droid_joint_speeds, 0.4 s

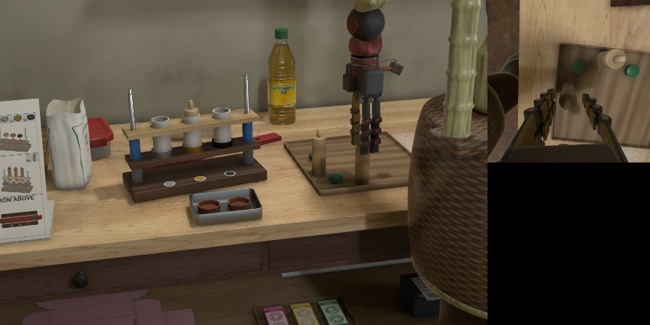R joints -6 11 49 106 -1 14 -76, 428 45 114, -1 -1 -100, 99 -12 -1, 52. Torso joints 329. Camera -885 1020 742, 82 -42 -39, -46 -89 -3

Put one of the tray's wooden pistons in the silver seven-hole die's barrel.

[0.01, 0.01, 0.00, 0.00, 0.08, 0.01, -0.09, 0.82, 0.000]
